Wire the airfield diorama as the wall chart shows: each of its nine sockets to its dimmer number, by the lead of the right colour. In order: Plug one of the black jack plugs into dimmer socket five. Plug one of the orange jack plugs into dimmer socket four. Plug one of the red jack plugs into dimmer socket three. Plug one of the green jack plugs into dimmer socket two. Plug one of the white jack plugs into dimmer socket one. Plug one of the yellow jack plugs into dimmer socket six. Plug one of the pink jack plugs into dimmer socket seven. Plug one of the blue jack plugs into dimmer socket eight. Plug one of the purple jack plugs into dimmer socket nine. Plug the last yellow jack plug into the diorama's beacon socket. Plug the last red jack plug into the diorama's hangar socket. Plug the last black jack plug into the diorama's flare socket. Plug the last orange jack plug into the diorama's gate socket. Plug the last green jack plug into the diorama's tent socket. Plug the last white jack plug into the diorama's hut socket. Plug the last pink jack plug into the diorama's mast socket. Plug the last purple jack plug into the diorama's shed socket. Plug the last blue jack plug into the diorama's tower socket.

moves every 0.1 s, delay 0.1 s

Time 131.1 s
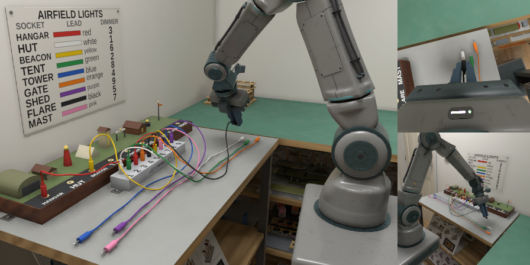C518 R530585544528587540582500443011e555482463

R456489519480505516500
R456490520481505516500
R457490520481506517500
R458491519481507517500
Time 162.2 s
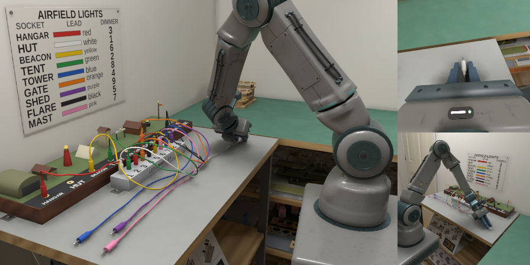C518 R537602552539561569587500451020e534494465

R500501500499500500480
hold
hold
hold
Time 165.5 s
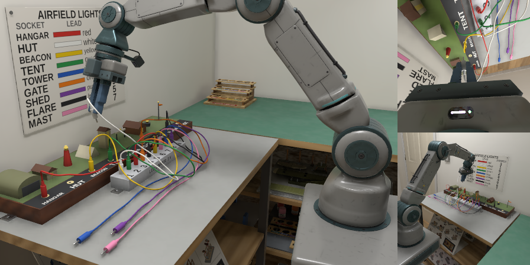C518 R435559473474592471574500433010e534493463

R470513456489504511500e493504494
R478523459489503510500e496502497
R488535473492503508500e496504504
R495545487495502506500e495507509
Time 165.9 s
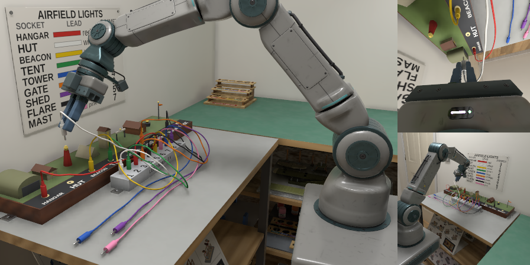C518 R423566456460582459572500430010e530496462

R501546496497501503500e493509510
R504540498
R508528497
R510518496
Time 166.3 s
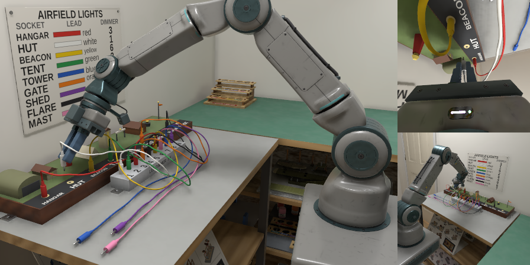C518 R424583453456578456571500429010e528499465

R508508497
hold
hold
hold
hold
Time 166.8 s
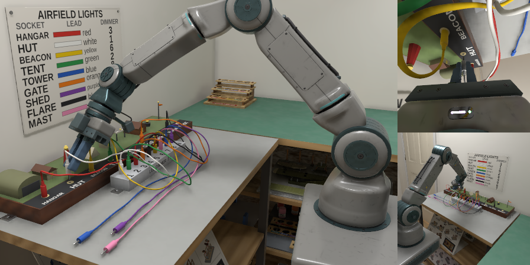C518 R426587452456578456571500429010e528499466

R500502500
R500504500
R500505500
R500505500
R500506500
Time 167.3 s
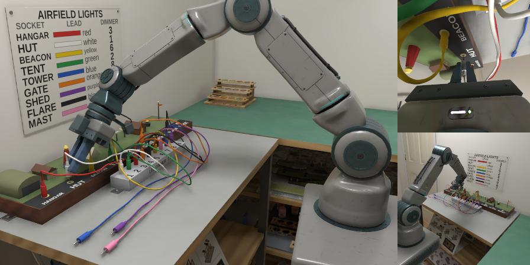C518 R426588452456579456571500429010e528500466

R500506500
R500507500
R500508500
R500509500501501500500
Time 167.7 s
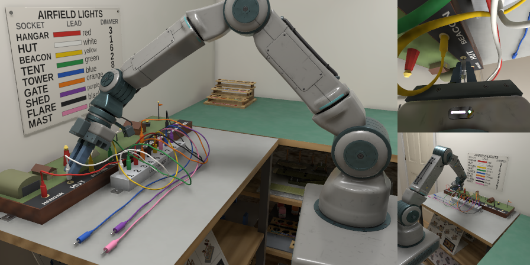C518 R426590452456578456571500429010e527500467

R500508500
R500510500
R500512500
R500514500
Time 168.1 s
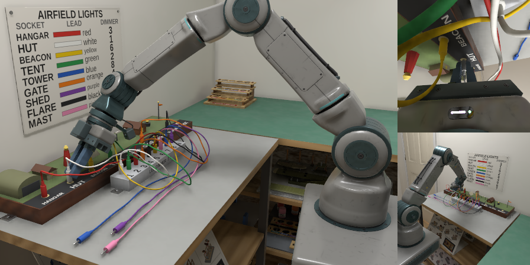C518 R426591452455578457570501429010e527500467

R499500500500500500500
R500501500500500499500
hold
hold
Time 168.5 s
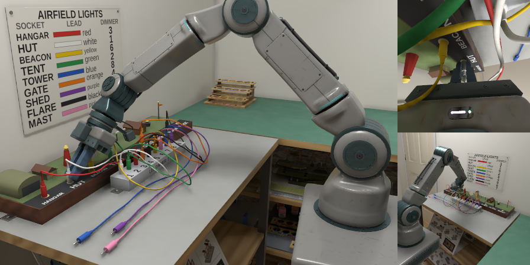C518 R426592452455578457570501429010e527501467

hold
hold
R500501500500500500510
R500501500501500499500
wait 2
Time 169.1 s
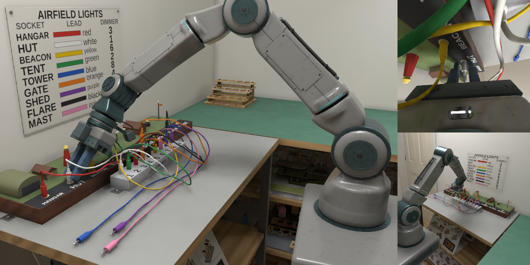C518 R426592452455578457570501429020e527501467

R500499500
R503490503
R507476506
R514463506
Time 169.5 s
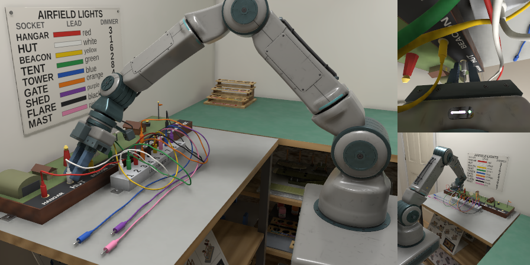C518 R426591452456579457570501429020e527500467

R520458501
R521466493494506496500
R519480486487516489500
R516494482481524484500
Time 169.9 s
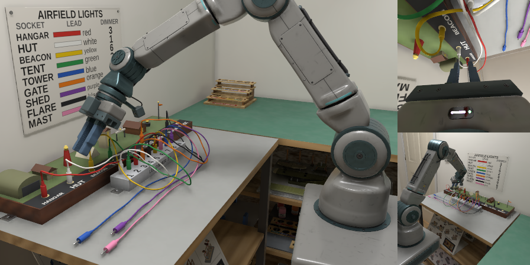C518 R434576453455578457568498426020e537491464

R514498480479527482500
R514500480479527481500
R514501480480526480500
R514501480480526480500
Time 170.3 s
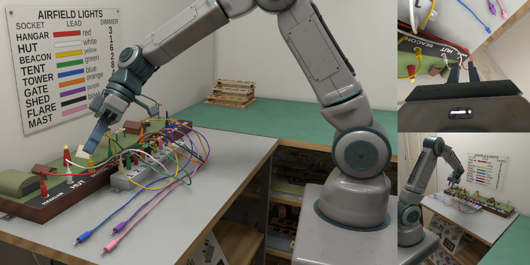C518 R440574445457576451532462413020e541488460

R513501481480526480500
R513502481480526479500
R513502481480525478500
R513502481480525478500
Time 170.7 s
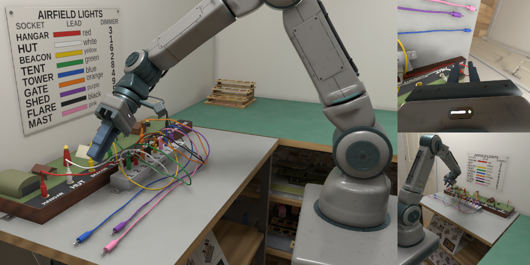C518 R446575436459573445485435426020e544486457

R513502481481525478500
R512503482481524477500
R512504482481524476500
R511506483481524476500
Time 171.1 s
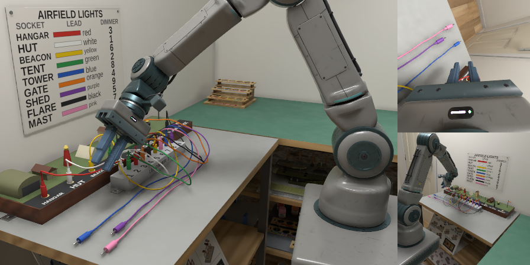C518 R451575428461569439441431459020e545485454

R511506483482524476500
R511508484482523475500
R510509484482522474500
R509511486482522474500
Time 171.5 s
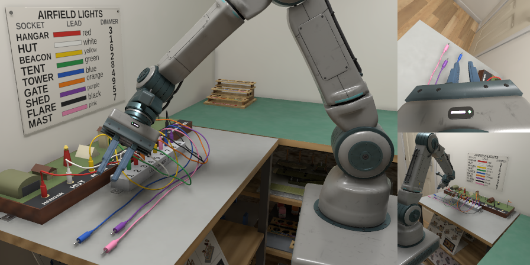C518 R456578421463565434412452502020e545485452

R509513486482522474500
R510516485486518478500
R512522483491512484500
R513525483495507492500
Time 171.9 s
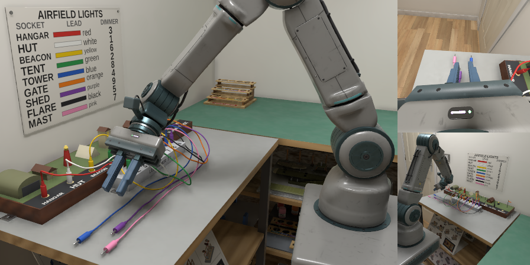C518 R460584415465562429408490537020e542486452

R512526485498503497500
R509518490
R504509496
R501501499e499500496
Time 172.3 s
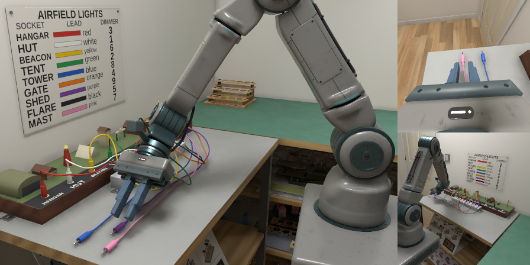C518 R464594409466561429410500543020e538489452

hold
hold
hold
hold
R499500499
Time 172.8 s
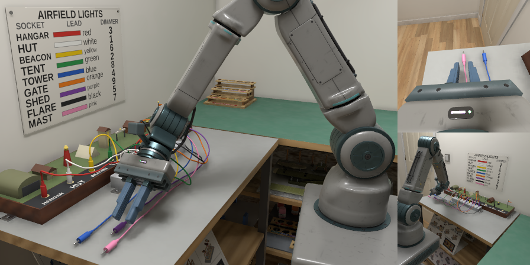C518 R464594409466561429410499543020e538489450

R496503491
R492507483
R491512480
R492514484
